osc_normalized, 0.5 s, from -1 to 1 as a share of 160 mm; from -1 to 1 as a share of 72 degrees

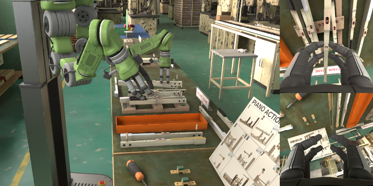R 470 -465 309, 52 24 -82, -8 97 24, 22, tips 18 -19 146, 18 19 146, -18 19 146, -18 -19 146. L 530 200 140, 2 -1 -100, 0 100 -1, 6, tips 18 10 145, 18 -11 146, -18 -11 146, -18 10 146. Base. Camera 536 -1386 634, -9 94 -34, 100 10 0

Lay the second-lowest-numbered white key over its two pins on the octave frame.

[0.002, -0.002, -0.002, 0.000, 0.000, 0.000, 0.66, 0.000, 0.000, 0.000, 0.000, 0.000, 0.000, 0.000, 0.000, 0.000, 0.000, 0.000, 0.000, 0.000, 0.000, 0.000, 0.000, 0.000, 0.000, 1.00, 0.000, 0.000, 0.000, 0.000, 0.000, 0.000, 0.000, 0.000, 0.000, 0.000, 0.000, 0.000, 0.294, -0.457, 0.138]
